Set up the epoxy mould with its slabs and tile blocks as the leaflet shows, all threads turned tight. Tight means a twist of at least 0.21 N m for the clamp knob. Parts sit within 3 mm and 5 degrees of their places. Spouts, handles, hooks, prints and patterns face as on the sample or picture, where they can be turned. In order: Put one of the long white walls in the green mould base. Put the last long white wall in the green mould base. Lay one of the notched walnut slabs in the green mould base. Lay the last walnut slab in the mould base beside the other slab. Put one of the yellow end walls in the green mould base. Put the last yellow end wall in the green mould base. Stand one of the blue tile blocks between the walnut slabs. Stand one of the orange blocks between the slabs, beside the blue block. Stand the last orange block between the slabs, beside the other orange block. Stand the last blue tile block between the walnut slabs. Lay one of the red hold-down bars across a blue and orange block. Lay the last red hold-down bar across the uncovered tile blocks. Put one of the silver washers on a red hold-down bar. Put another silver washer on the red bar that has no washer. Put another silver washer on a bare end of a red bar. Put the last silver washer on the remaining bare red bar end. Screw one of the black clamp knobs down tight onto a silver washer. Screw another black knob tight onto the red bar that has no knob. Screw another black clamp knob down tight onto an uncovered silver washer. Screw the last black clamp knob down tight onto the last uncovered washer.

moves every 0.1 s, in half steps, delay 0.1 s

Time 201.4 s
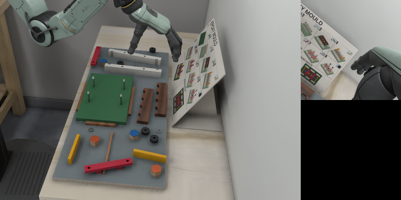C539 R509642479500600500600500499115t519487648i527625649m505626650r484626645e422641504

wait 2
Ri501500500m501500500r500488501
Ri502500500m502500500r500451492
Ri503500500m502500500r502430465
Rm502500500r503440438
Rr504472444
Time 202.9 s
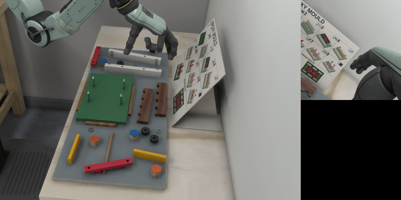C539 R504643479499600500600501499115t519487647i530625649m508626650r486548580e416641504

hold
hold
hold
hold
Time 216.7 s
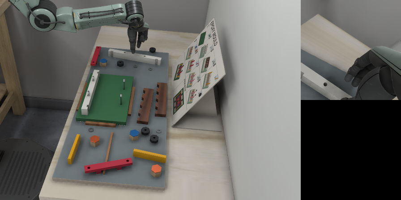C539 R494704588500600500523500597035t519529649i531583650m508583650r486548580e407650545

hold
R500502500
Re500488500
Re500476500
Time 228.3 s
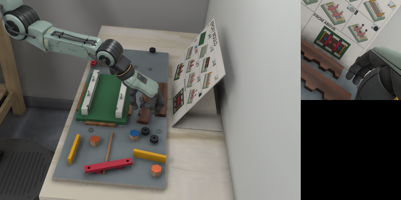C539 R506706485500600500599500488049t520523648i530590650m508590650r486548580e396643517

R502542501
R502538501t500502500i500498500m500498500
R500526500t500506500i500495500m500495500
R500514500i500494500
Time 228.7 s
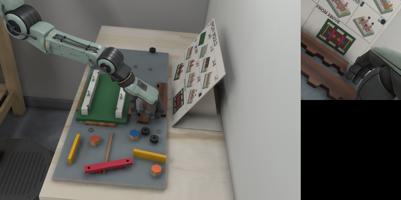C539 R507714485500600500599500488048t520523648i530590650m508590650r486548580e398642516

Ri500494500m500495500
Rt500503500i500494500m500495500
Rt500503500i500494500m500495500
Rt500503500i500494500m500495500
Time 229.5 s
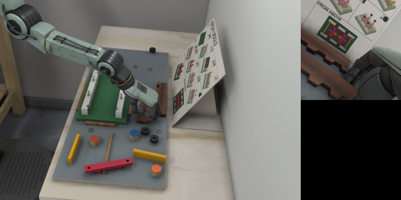C539 R507716485500600500599500488031t520529649i531580650m508579650r486548580e398642516

Rt502523494i499488497m499492496r500500496
Rt502524493i499488496m499491496
Rm500490496r500500496
Rt502523494i498488497
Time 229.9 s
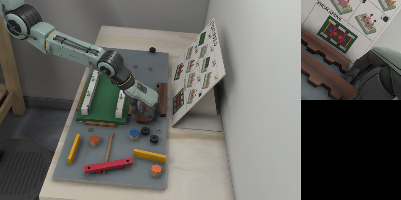C539 R507716485500600500599500488028t520531648i531578650m508578649r486548576e398642516

R500496500r500500497
R500478500r500501497
R500454500
R500428500r500501497
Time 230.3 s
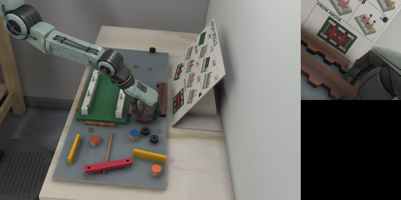C539 R507713485500600500599500488028t520531648i531578650m508578649r486549572e397643517

R496410499
R476410491502498501500i499487496r500501497
R451422482504498501500
R427452472504496501500
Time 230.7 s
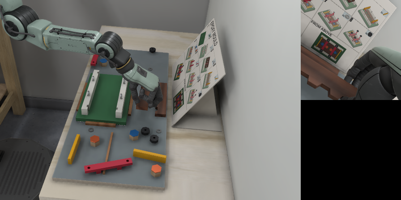C539 R505697484501600500599499488028t520531648i531578650m508578649r486550569e395644517

R408480465506496502500r500502499
R401496463507496503500
R406504465506496502500
R427524472504496501500
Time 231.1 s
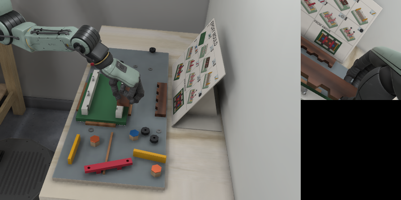C539 R486690477500600503600500491028t520531648i531577650m508578649r486552567e383649516

R453542482
R478548492
R493542497501500503500
R499524497
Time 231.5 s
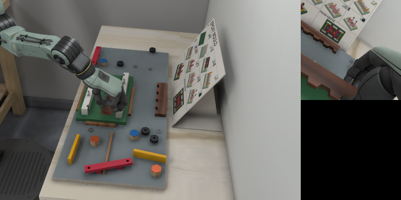C539 R475697473500600505600500493028t519531648i531577650m508578649r486552567e375652518

R500508500
R500502500
hold
hold
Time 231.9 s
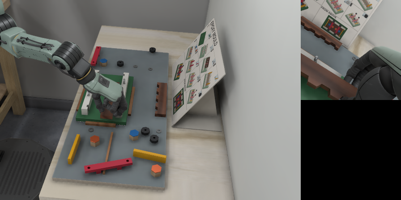C539 R475701473499600505600501492028t519531648i531577650m508578649r486552567e375652518

hold
R500514500503500499500t503523494
R500528500505502498500
R503536499503502497500
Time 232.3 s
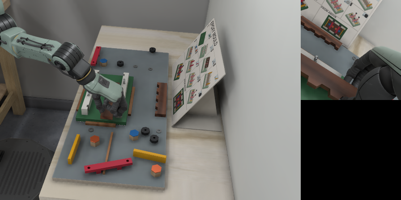C539 R475702473499600506600501492028t520531648i531577650m508578649r486552567e375652517

R503536499501500498500
R502528501
R502518501t502518496i498490497m499493498
Rt501506499i499497499m500498499
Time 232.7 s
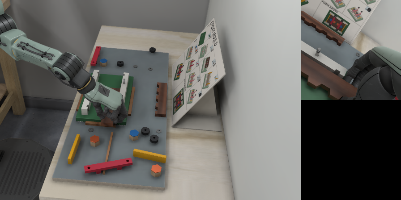C539 R475710473500600507600500492028t520531648i531577650m508578649r486552567e375652517

Rt500499500i500501500m500501500
hold
Ri500501500m500501500
Rt500499500i500501500m500501500
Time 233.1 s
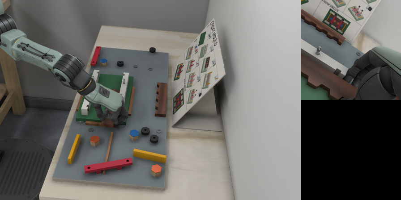C539 R475711473501600507600500492032t520528649i531579650m508579650r486552567e375652517

Rt500498500i500503500m500503500
Rt500494500i500508500m500507500r500498503
Rt500494500i500509500m500508500r500497507
Rt500496500i500506499r500497508
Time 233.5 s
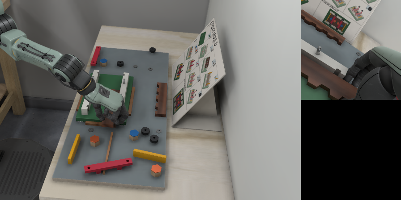C539 R475711473501600507600500492037t519526649i531583651m508583650r486552568e375652517

Rt500499500r500498508
R498498499t500501500r500499506
R495484496500502500500
R489472485497506501500t500503500i499499500m500499500
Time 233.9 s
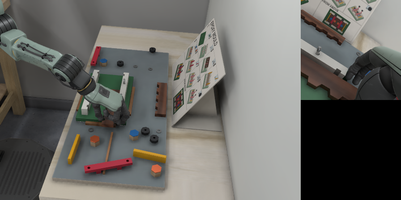C539 R475710473501600507600500492047t519523649i531588650m509589650r487548578e375652517

R472480462493514502500t500506500i499496500m500495500
R455496443491520501500t500509500i500492500m500492500
R456512447493518502500t500511500i500490500m500489500
R469520463493514502500t500501500i500501500m500499500
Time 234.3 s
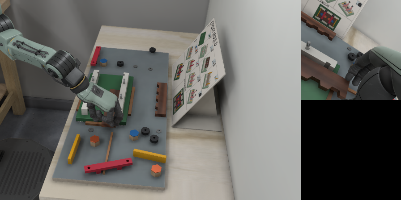C539 R469707465501600503598500482037t520529649i531585650m509584650r487548579e372653518

R486520497t501508498i499497499m499496499r500501498
R499512525t500501500i500498500m500498500r500500501
R504504540t500503500i500497500m500496500r500500501
R503502542i500498501
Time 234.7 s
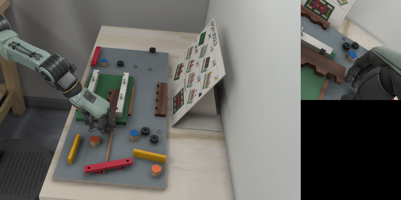C539 R466710463500600500597500476024t520536648i530580649m508578649r486549578e369654520

R502500541t500499500i500501500m499500500
R502500541t500508498i500496499m500496499r500500498
R502500539t501517495i499492498m500492497r500500496
R502500539t502521493i499490497m500490496
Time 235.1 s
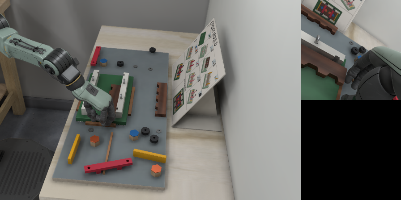C539 R466711472500600500597500476022t520537648i530578649m508576649r487548580e365655525

R503500533i499492498m499492497r500500496
R501500526t499486504i501504502m500506503r500500503
R504498518r500500504
R501500513
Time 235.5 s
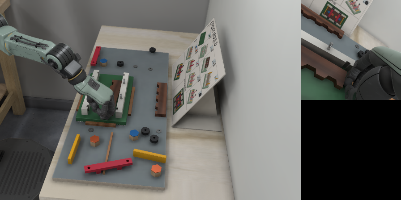C539 R466710479500600500597500476000t521553643i530570648m507568647r487548576e363656528

R500500511t499494502
R499500508m500501500
Ri500501500
hold
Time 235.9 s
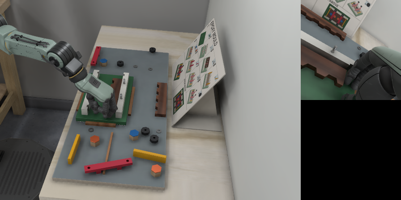C539 R467710482500600500597500476020t519536649i531575650m508575650r487548580e362656529

hold
R501486492
R501466485t500498500i500501500m500502500
R505440493t500495500i500505500m500505500
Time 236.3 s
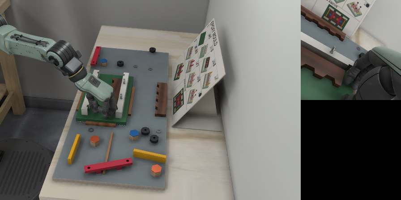C539 R467708481500600500597500476021t519536649i531576650m508576650r487548580e363656528

R513424505t500492500i500508500m500509500
R542442524500496500500t500490500i500511500m500510500
R571472544500494500500t500490500i500509500m500509500
R585492551501494503500i500506500m500506500
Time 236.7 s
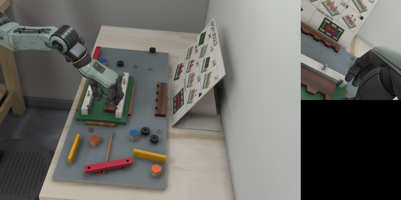C539 R473695484501600500598499478040t519527649i531586650m508586650r487548580e367655526

R589498553502492501500
R587500552501492498500
R585500551499492497500
R587498554501492498500
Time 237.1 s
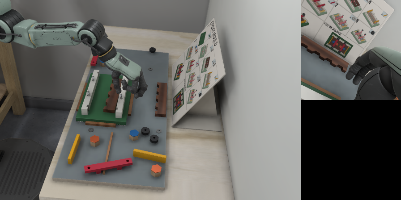C539 R495695497500600500599500484049t519522649i531590650m508590650r487548580e384650525

R587498552501492498500
R587500552501492498500
R585504551501492498500
R575522545501494498500
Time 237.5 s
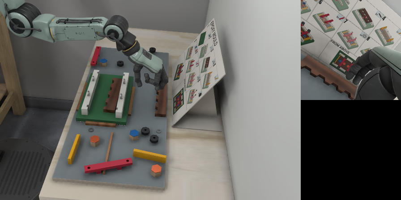C539 R512695508499600500599501490049t519522649i531590650m508590650r487548580e396645525

R559540535499496497500
R535546522
R512542507501498498500
R502526501
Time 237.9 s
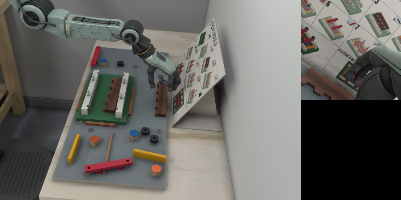C539 R523703514499600500600501493049t519522649i531590650m508590650r487548580e408638526

R499508497
hold
hold
R498520499
